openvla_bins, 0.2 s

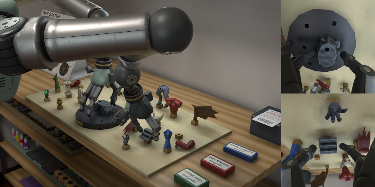R 22 125 1224, 26 77 58, -66 -29 69, 54, tips 0 -37 145, 23 102 130, 0 35 146, -23 102 130. L -133 40 1392, -2 92 38, 74 -24 62, 59, tips 0 39 144, 23 -85 142, 0 -38 146, -23 -85 142. Base. Camera 638, 0 -92 -39

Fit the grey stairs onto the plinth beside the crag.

127 128 128 128 128 128 100 128 130 128 128 128 128 128 125 128 128 128 128 128 128 128 128 128 128 131 128 127 128 128 123 125 128 129 128 128 123 125 128 128 128
